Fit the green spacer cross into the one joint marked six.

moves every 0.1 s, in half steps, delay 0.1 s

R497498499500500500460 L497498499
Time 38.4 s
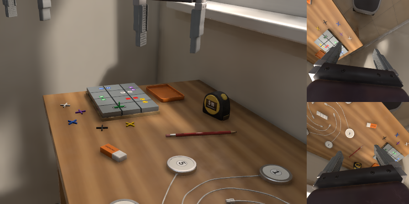C522 R507532398500600500408500539094e473415385 L422529455499600499408499538094e384417432

R493502505500498500460
R486506517500492500460
R476514535500486500472
R467524550500480500500
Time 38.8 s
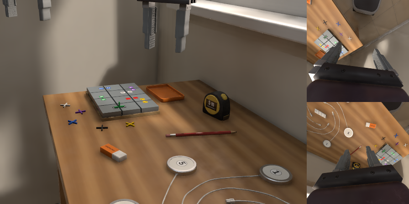C522 R505533401500600500407500535033e473415387 L422529455499600499408499538094e384418432

R461532561502476499500
R455536572502472499500
R453540576500470500500
R453542576500468500500
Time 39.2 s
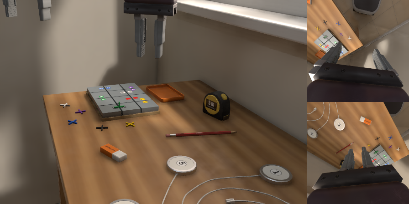C522 R499539413500600500402500520026e471420397 L422529455499600499408499538094e384418432

R454544573502468499500
R454544573502470499500
R455548572503470501500
R456552570503470501500
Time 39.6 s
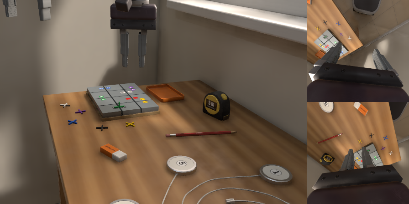C522 R490549429500600499400500498026e467428410 L422529455499600499408499538094e384417432

R457556567502468499500
R459560566502468499500
R465560555503472501500
R474560540503476501500
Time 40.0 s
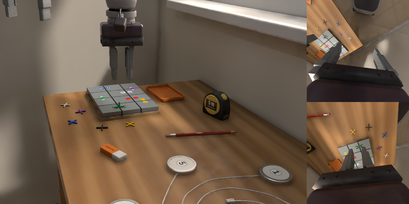C522 R481563445500600499404500473026e463441421 L422529455499600499408499538094e384417432

R484548523504482498500
R490536513504490498500
R495520504502496499500
R496510502
